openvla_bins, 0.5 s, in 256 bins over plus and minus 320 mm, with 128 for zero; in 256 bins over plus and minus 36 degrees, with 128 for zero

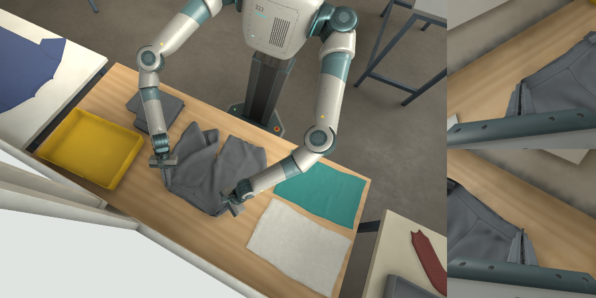R -285 177 1166, -1 83 55, -100 -1 1, 5. L -31 314 1109, -49 58 64, -53 -79 31, 4. Base. Camera 1986, 1 -38 -92

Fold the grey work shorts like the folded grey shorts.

127 129 128 128 128 128 0 127 129 128 129 127 128 4 128 128 128
